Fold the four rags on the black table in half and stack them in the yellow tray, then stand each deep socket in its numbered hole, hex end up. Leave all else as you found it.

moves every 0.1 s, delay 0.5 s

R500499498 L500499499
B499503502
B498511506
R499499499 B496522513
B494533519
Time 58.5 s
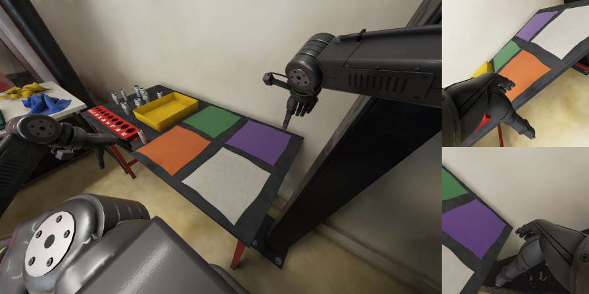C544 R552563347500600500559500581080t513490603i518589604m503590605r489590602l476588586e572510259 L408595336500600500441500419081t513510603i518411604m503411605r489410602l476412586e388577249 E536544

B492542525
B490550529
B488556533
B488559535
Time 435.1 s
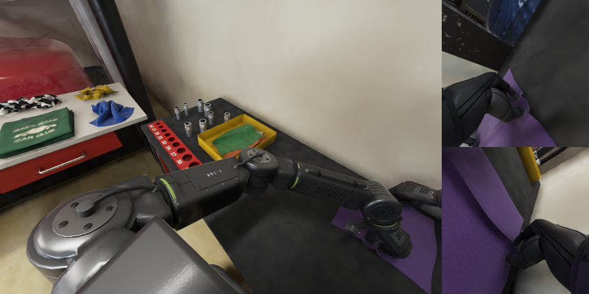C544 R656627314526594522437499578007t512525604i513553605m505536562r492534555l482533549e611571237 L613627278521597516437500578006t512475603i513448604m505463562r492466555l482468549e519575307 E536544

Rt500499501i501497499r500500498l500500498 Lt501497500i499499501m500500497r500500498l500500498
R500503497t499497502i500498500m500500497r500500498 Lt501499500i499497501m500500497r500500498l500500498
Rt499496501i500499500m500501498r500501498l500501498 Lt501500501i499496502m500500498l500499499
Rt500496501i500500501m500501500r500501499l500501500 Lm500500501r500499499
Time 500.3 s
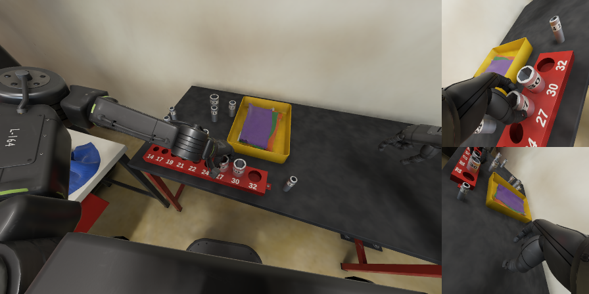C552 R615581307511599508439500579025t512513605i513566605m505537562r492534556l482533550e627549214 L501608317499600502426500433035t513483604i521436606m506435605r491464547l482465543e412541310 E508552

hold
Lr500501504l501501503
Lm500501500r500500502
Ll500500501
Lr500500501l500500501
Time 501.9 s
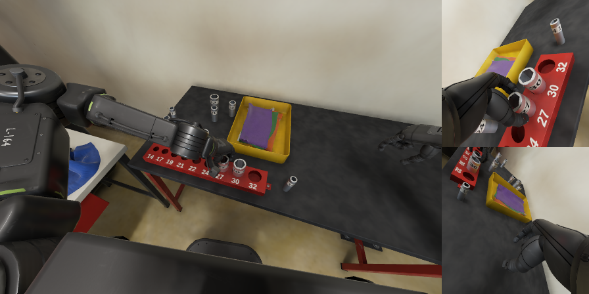C552 R615581307511599508439500579025t512513605i513566605m505537562r492534556l482533550e627549214 L501605317499600502426500433043t513489604i520433606m505433605r492466556l482467550e411540310 E508552

L481496532i500499500
L480498533500499500500
L480499533t500501500
L480499533
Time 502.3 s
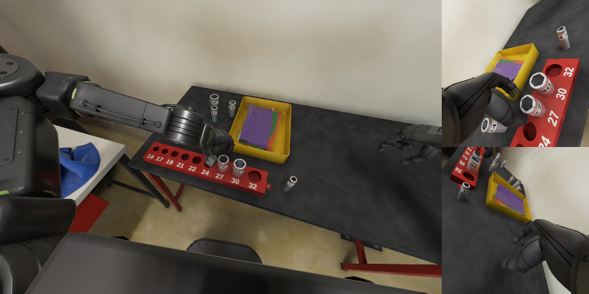C552 R615581307511599508439500579025t512513605i513566605m505537562r492534556l482533550e627549214 L499597320499600502426500433043t513489604i520433606m505433605r492466556l482467550e409535307 E508552

L480499533499500500500m500499500
L480499533
L480500533e494502496
L481502531e496501497
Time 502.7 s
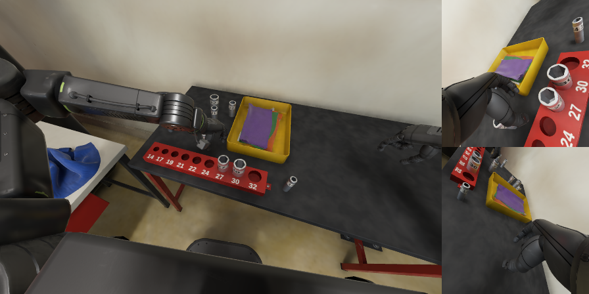C552 R615581307511599508439500579025t512513605i513566605m505537562r492534556l482533550e627549214 L494596330499600501426500433044t513489604i520432606m505432605r492466556l482467550e404534304 E508552

L483505527
L487506521
L490507515
L494505509
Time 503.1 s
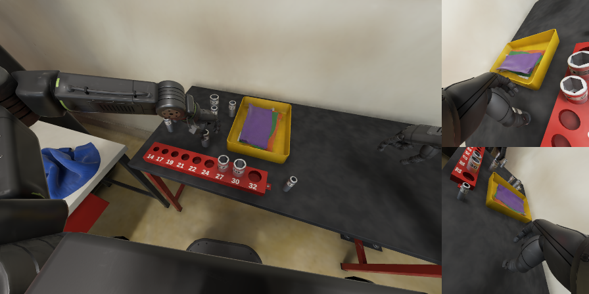C552 R615581307511599508439500579025t512513605i513566605m505537562r492534556l482533550e627549214 L488596341499600500426499433045t513490604i520432606m505432605r492466556l482467550e401535302 E508552

L496503504
hold
hold
hold
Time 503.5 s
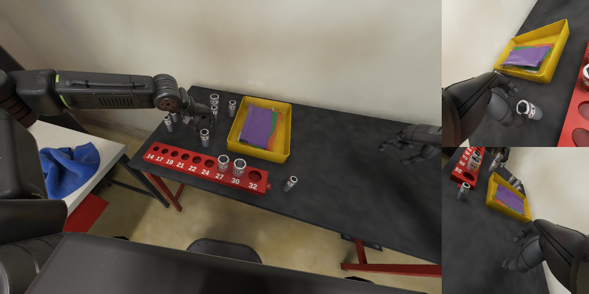C552 R615581307511599508439500579025t512513605i513566605m505537562r492534556l482533550e627549214 L483597349499600500426499433045t513490604i520432606m505431605r492466556l482467550e400536301 E508552

L500502499
L500505499500500499500
L500509499
L500513499
L499516499
L500519498
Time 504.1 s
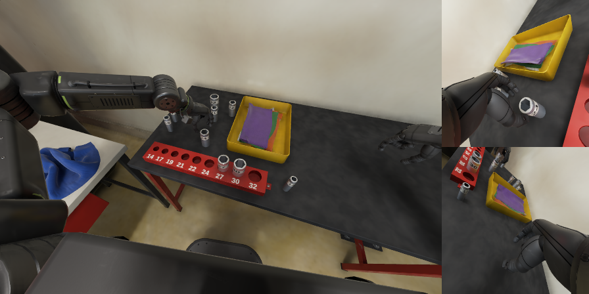C552 R615581307511599508439500579025t512513605i513566605m505537562r492534556l482533550e627549214 L482598351499600500426499432045t513490604i520432606m505431605r492466556l482467550e400537301 E508552

L500519498
L500518498500500499500
L499514499
L499511499
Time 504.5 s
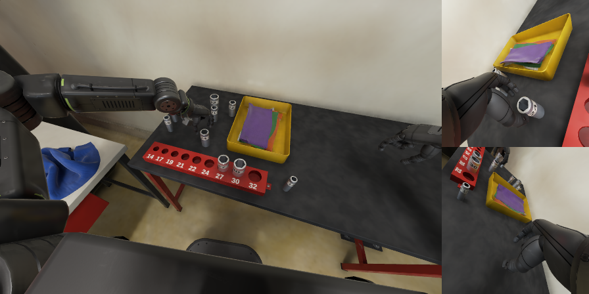C552 R615581307511599508439500579025t512513605i513566605m505537562r492534556l482533550e627549214 L482600351500600500426500432045t513490604i520432606m505431605r492466556l482467550e400538302 E508552

hold
hold
hold
hold
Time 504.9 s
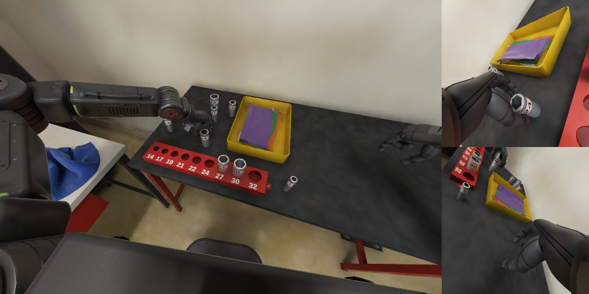C552 R615581307511599508439500579025t512513605i513566605m505537562r492534556l482533550e627549214 L482606351500600500426500432045t513490604i520432606m505431605r492466556l482467550e401541303 E508552

Lt500497500i500503500m500503500
L500499498t500494500
Lt501483498i500508499m500508498r500500498l500500498
Lt500497500i500504500m500504500r500501500l501500500
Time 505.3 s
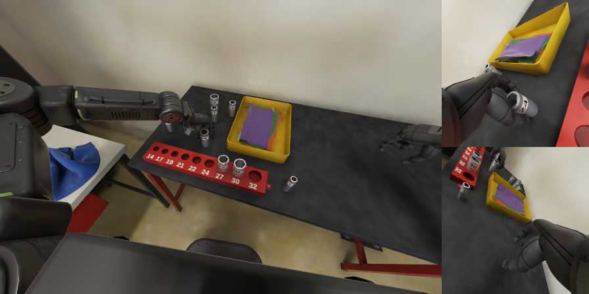C552 R615581307511599508439500579025t512513605i513566605m505537562r492534556l482533550e627549214 L482609351500600500426500432045t513490604i520432606m505431605r492466556l482467550e401542303 E508552

Lt500491499i500506499m500505499r500500499l500500499
Lt499504501i500500501m500501501r500500501l500500501
L499500499t501490498i500505499m500505499r500499500
Lt502477492i499512497m500511496r500500498l500499498
Lt503469487i498516495m500515494l501500498
Lt502476492i498512497m500512496l501500498
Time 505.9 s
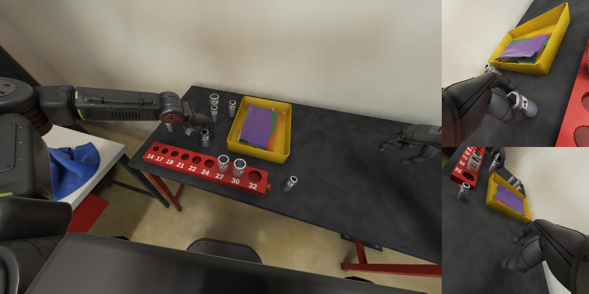C552 R615581307511599508439500579025t512513605i513566605m505537562r492534556l482533550e627549214 L482609350500600500426500432030t513480604i520438605m505437605r492466555l482467549e401542303 E508552

Lt501479493r500500498l501500498
Lt501478492i498512497m500513496r500500498
Lr500500498l500500498
hold
Lt502477492r500500498l500500498
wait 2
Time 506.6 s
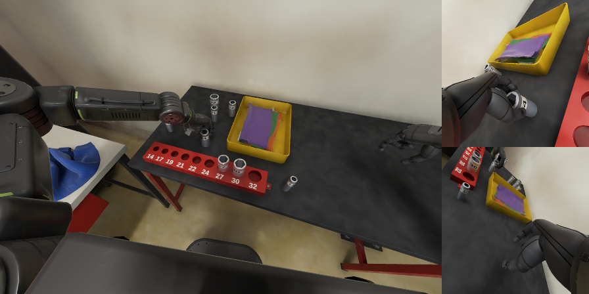C552 R615581307511599508439500579025t512513605i513566605m505537562r492534556l482533550e627549214 L482609350500600500426500432027t513478604i520440605m505438605r492466552l483467547e401542303 E508552

Lr500499498l500499499
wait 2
L499495499e501495500
L499491499e500492499
L499484499
L499477499t502474490i498514496m499515495r500499499l500499499
L500470499t502470488i498516496m499516495
L500464499t503467486i498517495m500518494
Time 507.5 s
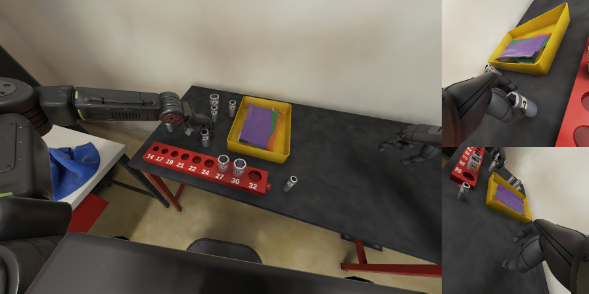C552 R615581307511599508439500579025t512513605i513566605m505537562r492534556l482533550e627549214 L482609350500600500426500432026t513478604i520440605m505438605r492466548l482466544e401542303 E508552

L500461498r499499499
L500460497t503468485m500518493
L500461494
L501463490e497484493
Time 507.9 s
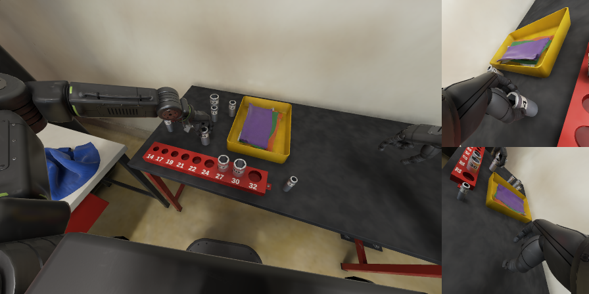C552 R615581307511599508439500579025t512513605i513566605m505537562r492534556l482533550e627549213 L482605350500600500426500432026t513478604i520441605m504438605r492465548l482465543e400540302 E508552

L502470482500501500500e497486493
L504478474500502500500e495488492
L505488467500503500500e495493493
L506494463500503500500e496495494
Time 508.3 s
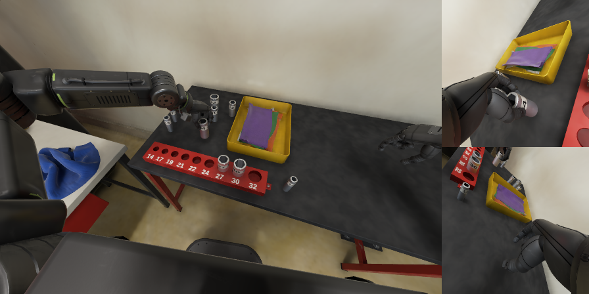C552 R615581307511599508439500579025t512513605i513566605m505537562r492534556l482533550e627549213 L482594350500600500426500432025t513478604i520441605m504438605r491464547l482465543e399536301 E508552

L507497462500503500500
L507498462500504500500
L507499462500504500500
L506501462500504500500
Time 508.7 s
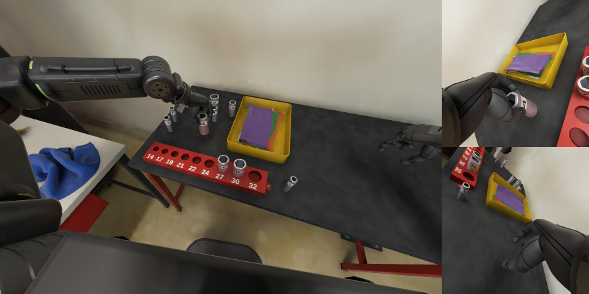C552 R615581307511599508439500579025t512513605i513566605m505537562r492534556l482533550e627549214 L483585345500600500426500433025t513477604i520441605m503438605r491464547l482465543e398531298 E508552

L506508466500503500500
L504516471
L503526481499502500500
L501531489e504513507
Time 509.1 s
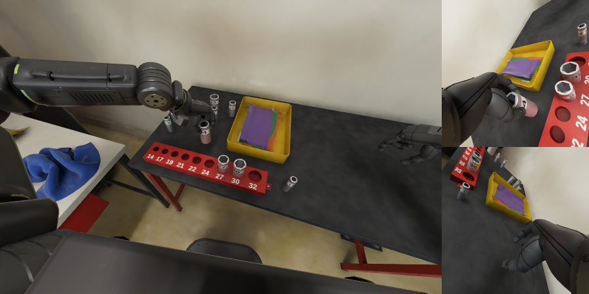C552 R615581307511599508439500579025t512513605i513566605m505537562r492534556l482533550e627549214 L486584333500600501423501436025t513477604i520441605m503438605r491464547l482465543e396530296 E508552

L500532495e504513507
L500529498e504512507
L499523499t502469486m501519492e502511505
L499517499e502509504
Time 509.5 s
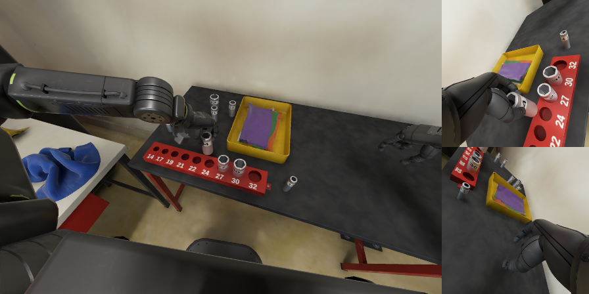C552 R615581307511599508439500579025t512513605i513566605m505537562r492534556l482533550e627549214 L488587323500600501421501438025t513477604i520441605m503438605r491464547l482465543e395531296 E508552

L499510499e500506502
Le500503501
hold
hold
